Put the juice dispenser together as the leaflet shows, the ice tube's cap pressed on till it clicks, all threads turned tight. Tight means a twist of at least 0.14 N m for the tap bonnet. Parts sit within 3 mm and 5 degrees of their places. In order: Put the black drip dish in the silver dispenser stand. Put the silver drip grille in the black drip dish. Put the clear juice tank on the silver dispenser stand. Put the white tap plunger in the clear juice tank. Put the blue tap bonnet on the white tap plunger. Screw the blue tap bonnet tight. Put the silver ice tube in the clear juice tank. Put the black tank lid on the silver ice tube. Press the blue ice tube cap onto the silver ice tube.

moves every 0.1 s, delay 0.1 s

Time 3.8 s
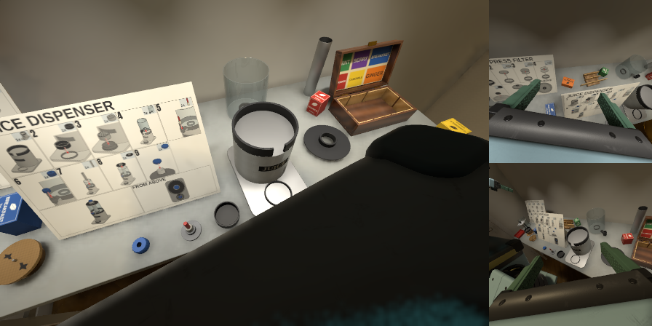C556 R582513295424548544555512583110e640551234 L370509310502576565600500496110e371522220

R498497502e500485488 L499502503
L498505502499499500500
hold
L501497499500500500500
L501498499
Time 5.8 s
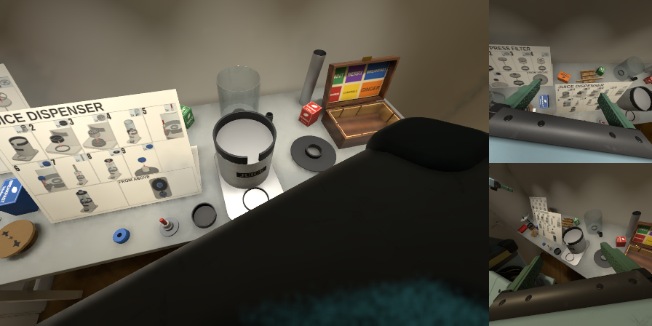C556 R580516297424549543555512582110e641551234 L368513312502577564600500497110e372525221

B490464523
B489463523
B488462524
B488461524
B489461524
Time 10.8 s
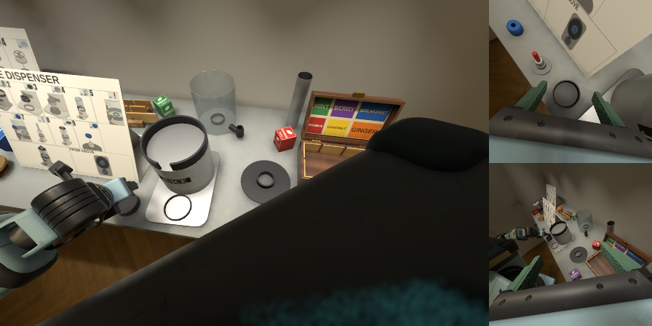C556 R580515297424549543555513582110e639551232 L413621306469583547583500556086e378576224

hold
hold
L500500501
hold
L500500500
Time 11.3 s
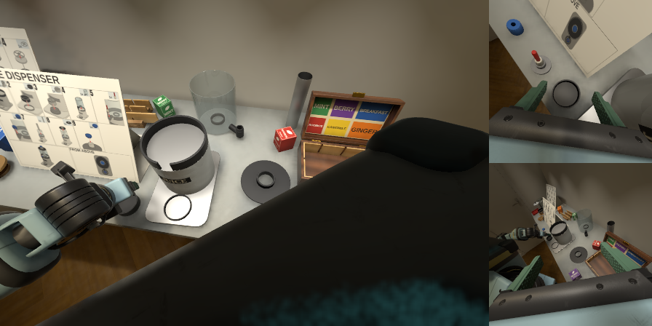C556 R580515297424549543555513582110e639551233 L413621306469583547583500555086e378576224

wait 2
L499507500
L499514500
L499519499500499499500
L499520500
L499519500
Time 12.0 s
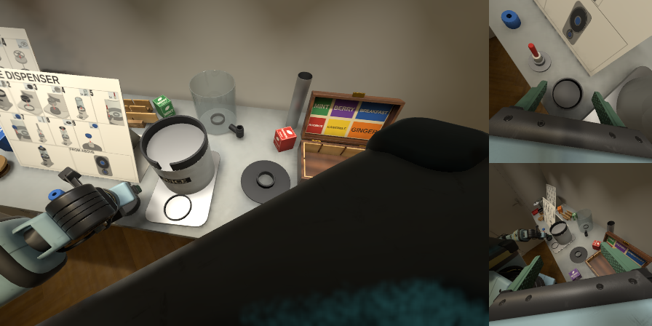C556 R580515297424549543555513582110e639551233 L413628306469583546583500556086e379579222

L499515500500500500460
L499509500500500500460
L500504500500500500460
L501501500500500500460e499497501
L500501500500500500490
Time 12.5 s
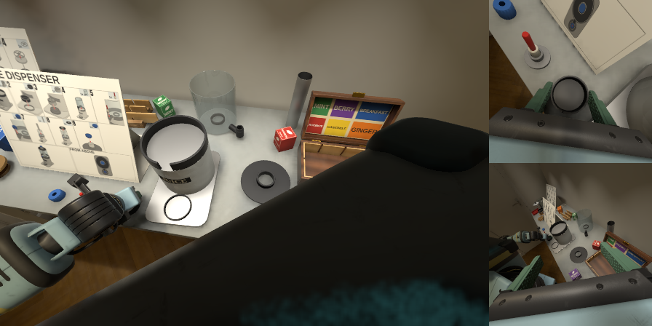C556 R580515297424549543555513582110e639551233 L412632306469583546583500556066e379581222

L500501500500500500490
L500501499500500500490
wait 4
L500491500
L501480499500501500500
L509475497500508500500
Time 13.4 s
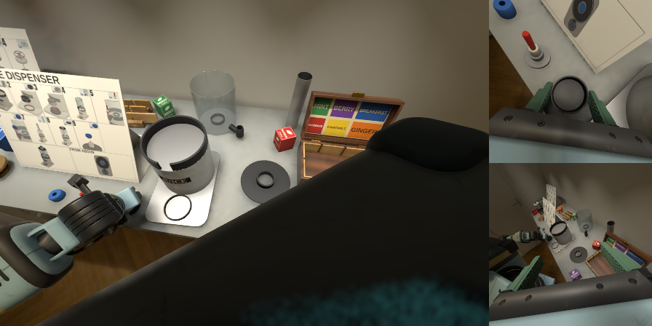C556 R580516297424549543555513582110e639551233 L413631306469583546583500556066e379580222

L518479494500515500500
L524487492500519500500
L529495491500522500500
L530499490500524500500e495494494
L530499490500524500500e495493495
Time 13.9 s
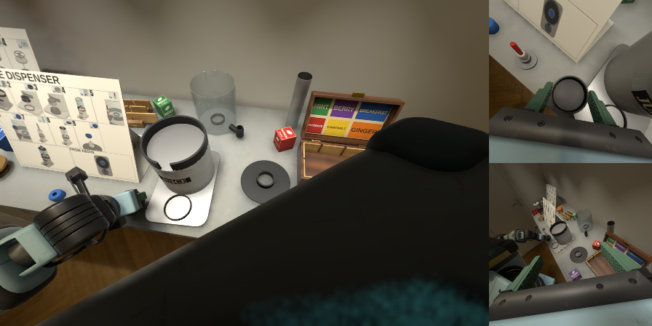C556 R580516297424549543555513582110e639551233 L424622302485583554596500526066e375575219

L530499491500523500500e496495496
L529499491500522499500e498496498
L524499492500519499500e498496499
L519499494500515500500
L511499497500509500500
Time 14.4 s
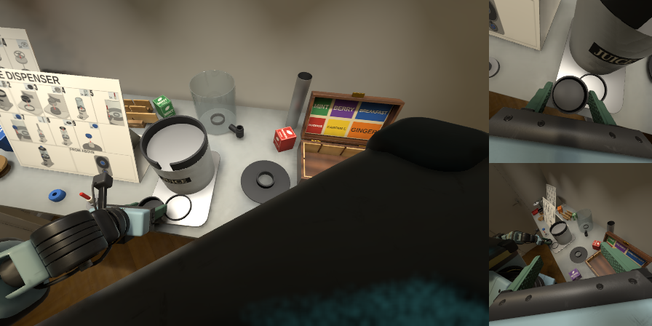C556 R580516297424549543555513582110e639551233 L439622297508583555599500487066e374573219

L504500499
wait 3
L500500500
hold
hold
L506501504
L513503508
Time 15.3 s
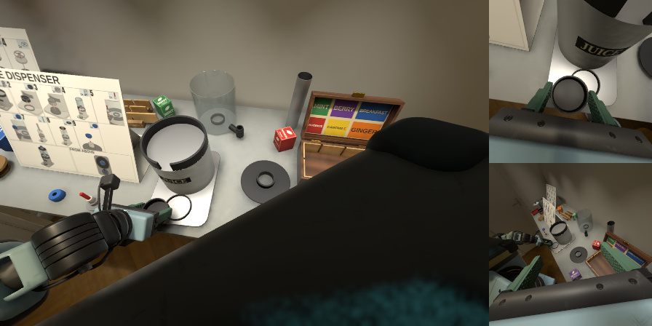C556 R580516297424549543555513582110e639551233 L441622297511583555598500481066e375574220

L518504511
L520505512501501500500
L517508511
L512511507500500500500
L506512504e505505506
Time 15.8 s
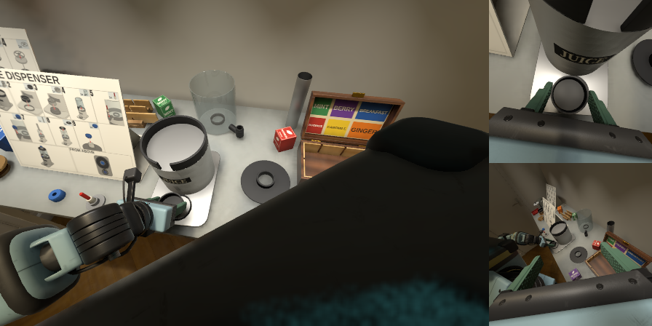C556 R580516297424549543555513582110e639551233 L451625302511583555598500481066e381579228

L502511501e502503501
L500507500
hold
hold
L500500500500500500513
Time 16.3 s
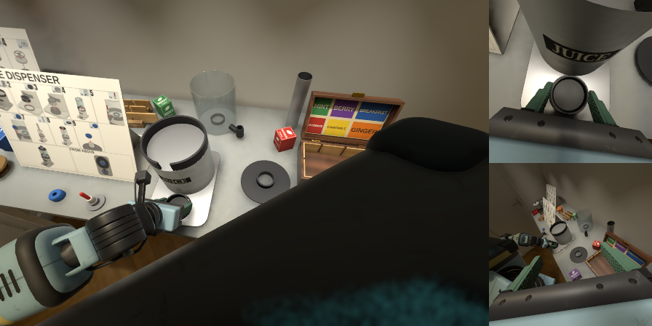C556 R580516297424549543555513582110e639551233 L452629303511583555598500481066e382580229

hold
hold
hold
hold
hold
R503508512500501499462e502508514 L499489500
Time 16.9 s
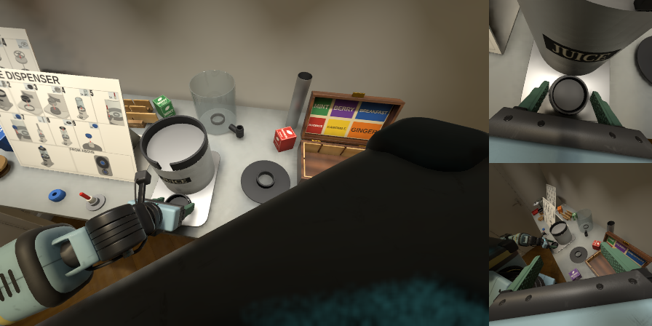C556 R580516297424549543555513582110e639551233 L452629303511583555598500481079e382580229

R506516526500502497500e503508521 L497478500
R509521536500502496500e502502516 L485474501500497500500
R511524541500503495500e502498511 L469475502500494500500e486481489
R510526543500504494500e503496512 L457482502499491500500e484480480
R510526544500504494500 L450488503500490500460e484481475
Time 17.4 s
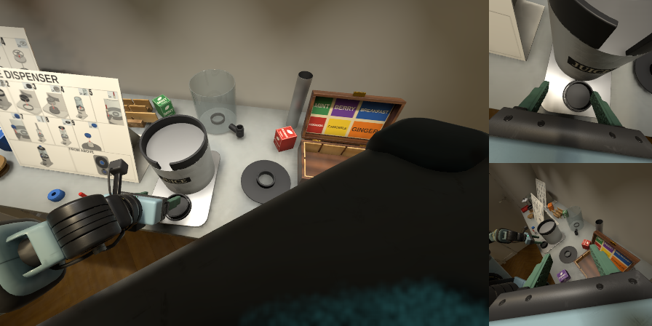C556 R585527317430555546560508580072e641553241 L439617304506583556599500489079e376572224

R511528545499504494500 L447494502499489500460
R512527545499504495500 L446493503499489500460
R512527544500504495500 L447492503500490500472
R513528543500503494500 L446493503500490500500
R516529541499501495500 L446493503500489500500
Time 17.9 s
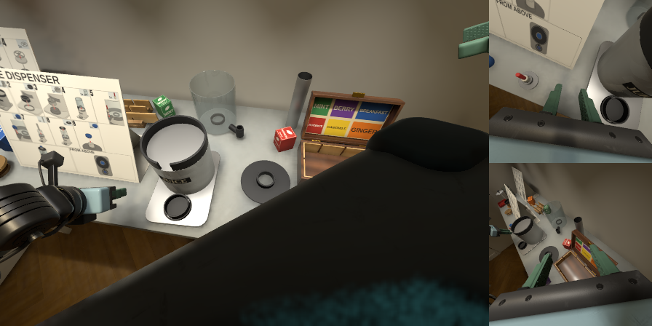C556 R591543341439563549565503576072e642548250 L410613305496583555600499509033e369565211

R519531538499499496500e500498521 L448493503499489500500e494487485
R523534532500496496500e499501519 L455494502499491500500e495488489
R527535527500493496500e499501517 L464495502500493501500e497492492
R530536521499490497500e499500517 L480498500500496501500
R531536516499488498500e498501519
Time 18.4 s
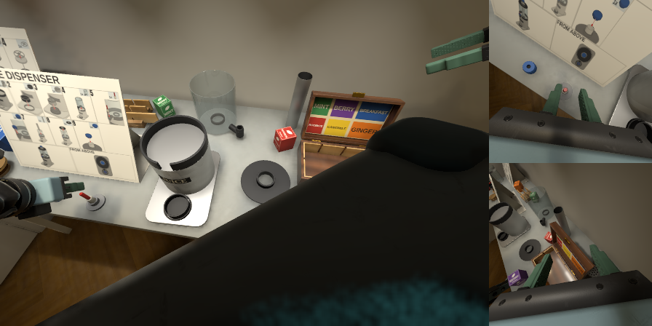C556 R605562357439568541556501583072e642549261 L388611307487584553597500524033e367560206

R533537511500486498500e497502520
R534538508500485498500
R533536508500485498500 L500497501
R530539508500484498500
R523545508500484499500
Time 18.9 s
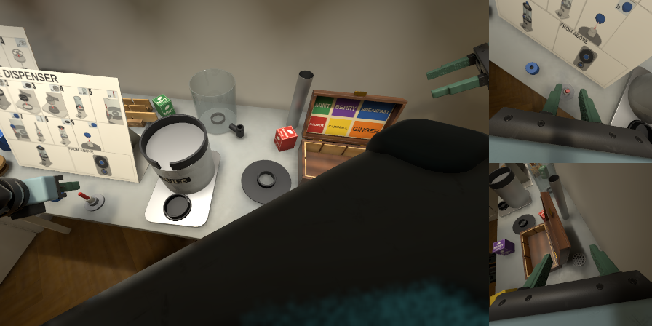C556 R623581361432570521530500595072e640546275 L389609306487584553597500524033e367559205

R516547509500485499500
R508548508500487499500
R501547506500489499500e479493543
R496545506500491499500
R491542506501492499500
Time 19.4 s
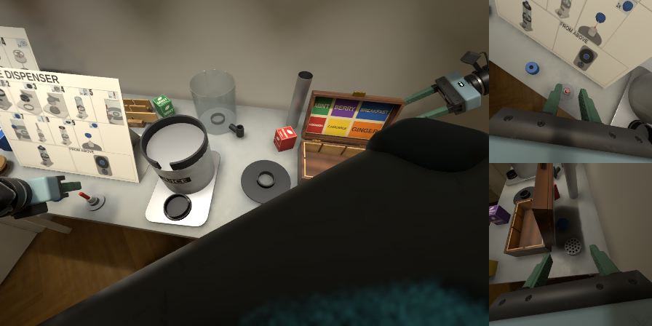C556 R626605365429570506508500600072e632546294 L388610307487584553597500524033e367560205

R488539504500493499500
R487529504500495500500
R489519502500497500500
R495509501
hold
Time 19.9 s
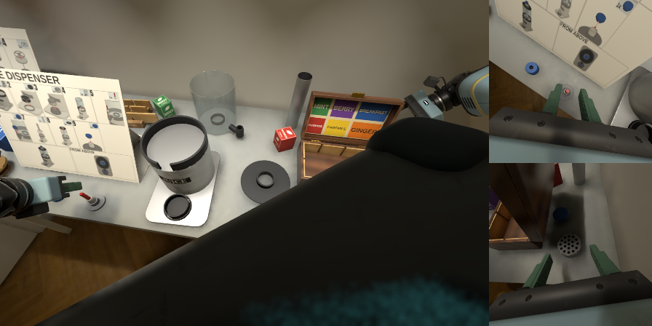C556 R621621367429571498498500600072e621551309 L388610307487584553597500524033e367560205

hold
Re502501497
R499500500
hold
hold
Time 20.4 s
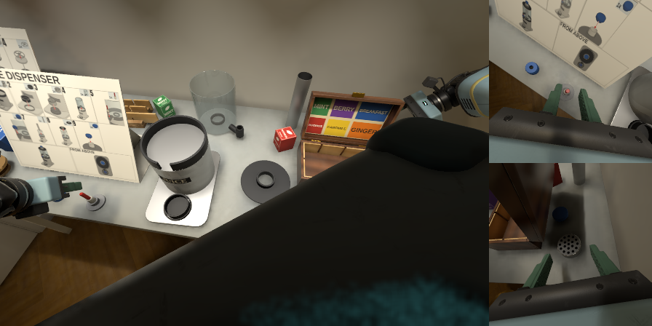C556 R620621367429571498498500600072e621551309 L388610307487584553597500524033e367560205

hold
R494504499
R487509498500500499500
R483512497
R481513497500501499500
R484513498
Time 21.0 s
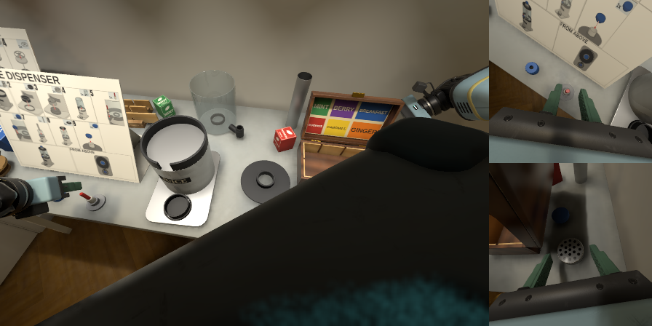C556 R613626366430572499498500600072e624549305 L388610307487584553597500524033e367560205

R488511499500500499460
R494508499500500500460
R498503500500500500460
R500501500500500500460
R500501500500500500490
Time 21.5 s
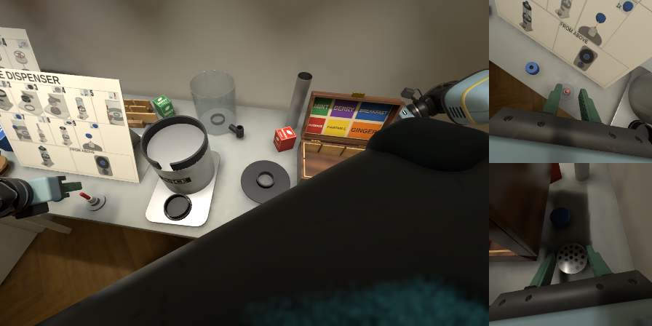C556 R610630365430572499498500600057e624549306 L388610307487584553597500524033e367560205

R500501500500500500490
R500501500500500500490
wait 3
R507493504500504498500
R514484509500508497500
R519470512500510497500
R520459513500511497500
R516451510500510498500
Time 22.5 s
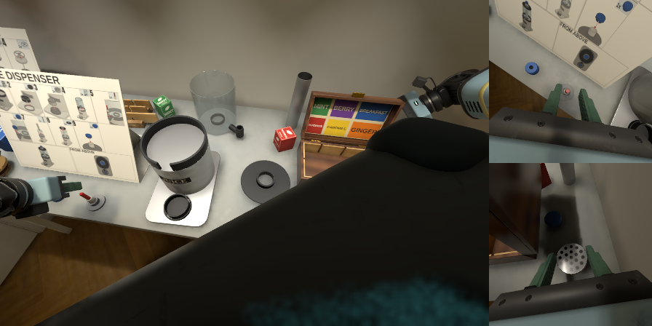C556 R618618370434575508513500599057e629545299 L388610307487584553597500524033e367560205

R512448507500508499500
R509447506500506500500
R508447506500506500500
R505448506500506500500
R499449506500507501500
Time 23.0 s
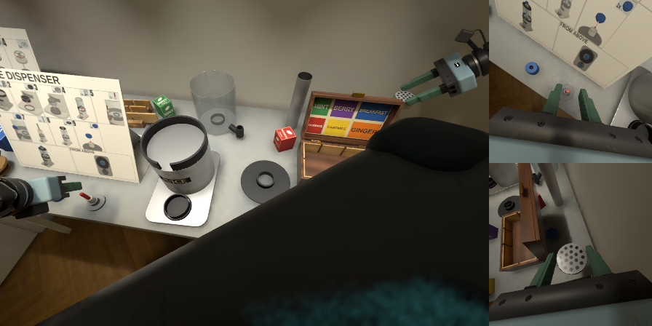C556 R623592373437576517525500597057e633543292 L388610307487584553597500524033e367560205

R483457505500507501500
R466468502501506502500
R454482500501505502500e507504486
R449493497501504503500e505504489
R447499494500504503500e505503488
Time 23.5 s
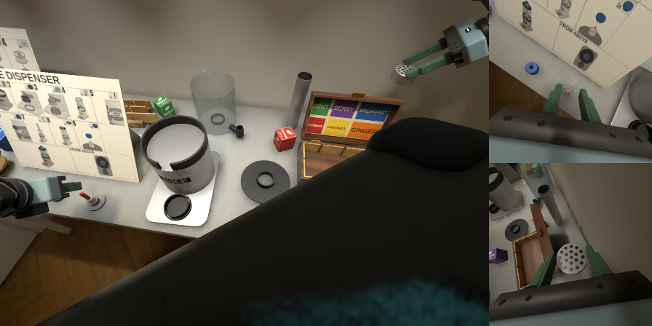C556 R604574375437573525537499593057e637543284 L389610306487584553597500524033e367560205

R448501491500505501500e504502489
R448501487500506500500
R450501484500507500500
R452499481499507499500
R453500477498508498500
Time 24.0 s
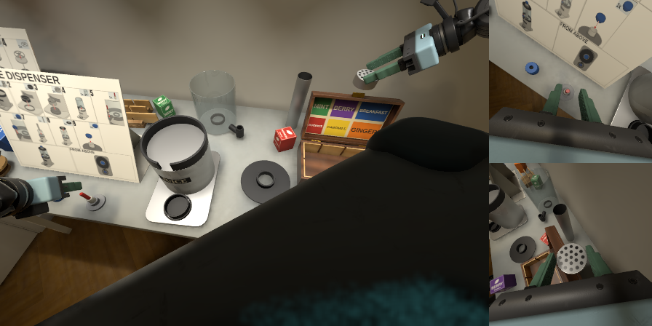C556 R579574369440573532547499588057e638543280 L388610307487584553597500524033e367560205

R454500475498509498500e500499500
R455499473498509498500e498500505
R456499473498509497500e496498511
R457501473497509497500e494498518
R456503472497509498500
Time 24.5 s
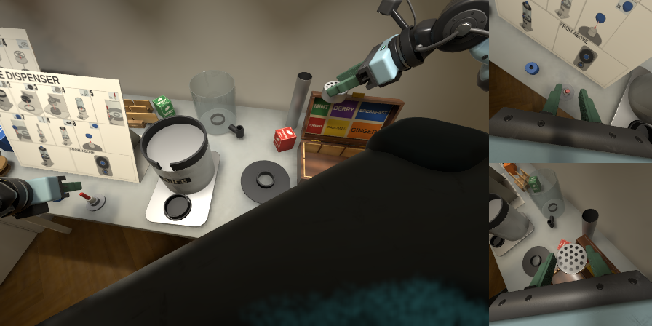C556 R551574354451578539562500579057e637541284 L389610306487584553597500524033e367560205

R456505475498510498500
R454510485498510498500
R452512495498511499500
R451516497498511499500
R452519495499510499500
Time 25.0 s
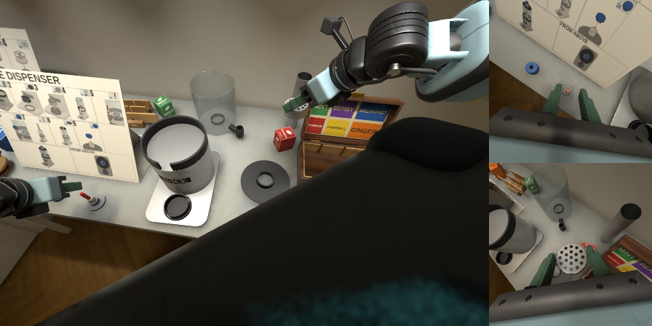C556 R525580347462581545576500565057e622540309 L388610307487584553597500524033e367560205

R455522490499509500500
R457524484499509500500e448508540
R460525479500508500500e445510534
R462524474500508500500e442512530
R466524468499509500500
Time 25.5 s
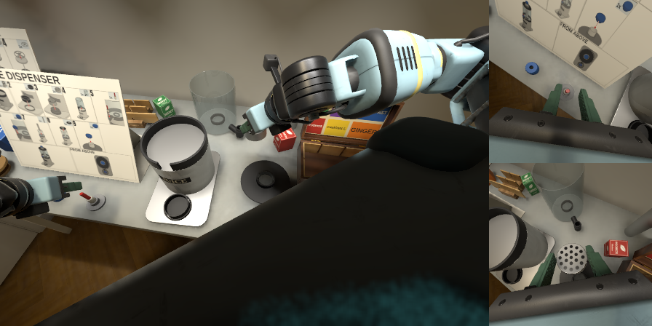C556 R501593337470581550585500552057e592546330 L388610307487584553597500524033e367560205

R470524464499509500500
R474521461500508500500
R476522459501507500500
R474521460502505501500e436516500
R471520463503503502500e433501497
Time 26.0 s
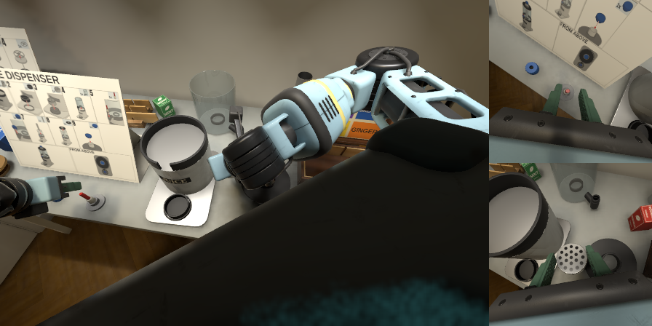C556 R488604318477581554591500540057e565556336 L389610306487584553597500524033e367560205

R466519467505500503500e430490492
R463519470506498503500e430486486
R466515474506497503500e439484483
R474513479505496503500e452485482
R486507488503497502500e472487488
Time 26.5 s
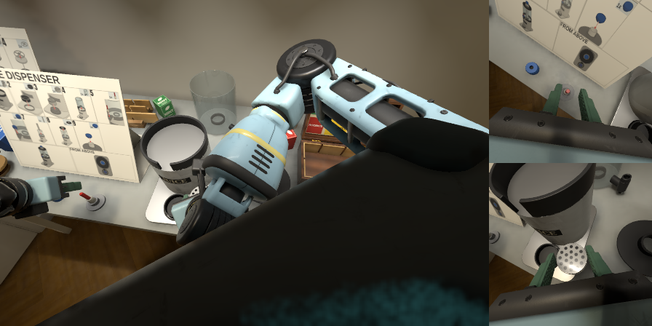C556 R468614301471572562590500543057e524550329 L389610306487584553597500524033e367560205

R495502496e488489495
Re495490498
hold
Re498495499
hold
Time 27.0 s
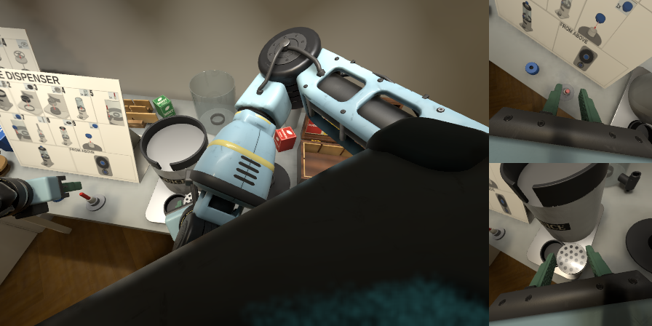C556 R467615300470572563590500543057e520546327 L388610306487584553597500524033e367560205

hold
hold
R492501501
R483503502
R475504503
R470505504
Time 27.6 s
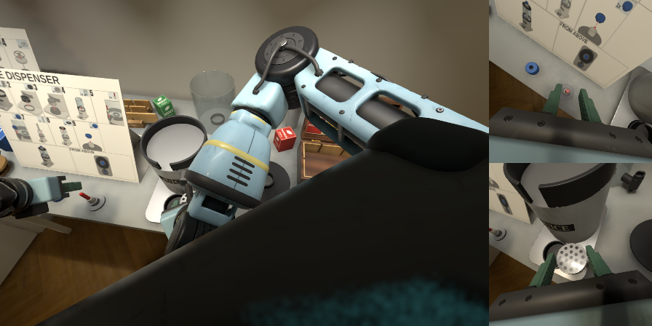C556 R463615301470572563590500543057e518546327 L388610306487584553597500524033e367560205

R472506504
R478509503
R488512502e493505494
R496514500
R500514500
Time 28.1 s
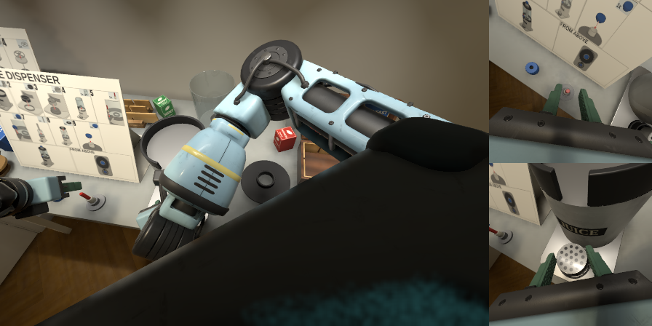C556 R451621303470572563590500543057e512550322 L388610307487584553597500524033e367560205

R501513500
R500507500
R500502499
hold
hold
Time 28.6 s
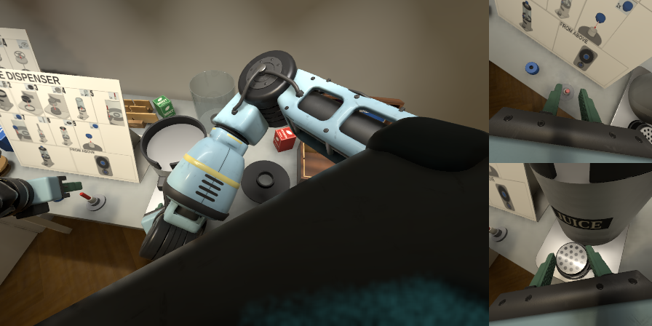C556 R451625303469571563590500544057e512552322 L388611307487584553597500524033e367560205

R500501500499500500513
hold
hold
hold
hold
hold
